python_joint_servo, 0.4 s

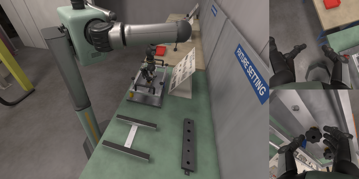R joints 95 36 -119 119 -64 -9 70, 425 -164 142, 2 1 -100, -16 99 1, 53, tips 0 -37 145, 23 34 146, 0 34 147, -23 34 147. L joints 103 67 -116 129 -63 -39 -109, 528 337 243, 57 14 -81, 26 -96 2, 44, tips 0 31 145, 23 -102 129, 0 -30 147, -23 -100 132. Torso joints 895. Base. Camera -150 -821 772, 41 63 -66, 83 -56 -2
right.servo_j([1.666, 0.635, -2.070, 2.077, -1.125, -0.164, 1.230])
right.gripper.move(0.053)
right.move_thumb(0.000, -0.037, 0.145)
right.move_index(0.023, 0.034, 0.146)
right.move_middle(0.000, 0.034, 0.147)
right.move_ring(-0.023, 0.034, 0.147)
left.servo_j([1.794, 1.166, -2.030, 2.246, -1.106, -0.687, -1.904])
left.gripper.move(0.044)
left.move_thumb(0.000, 0.031, 0.145)
left.move_index(0.023, -0.102, 0.129)
left.move_middle(0.000, -0.030, 0.147)
left.move_ring(-0.023, -0.100, 0.132)
torso.move(0.895)
base.move(0.000, 0.000, 0.000)

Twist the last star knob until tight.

right.servo_j([1.735, 0.607, -2.154, 2.061, -1.052, -0.091, 0.282])
right.move_thumb(0.000, -0.036, 0.145)
right.move_middle(0.000, 0.035, 0.146)
left.servo_j([1.798, 1.166, -2.028, 2.248, -1.110, -0.683, -1.901])
left.move_ring(-0.023, -0.104, 0.128)
torso.move(0.893)
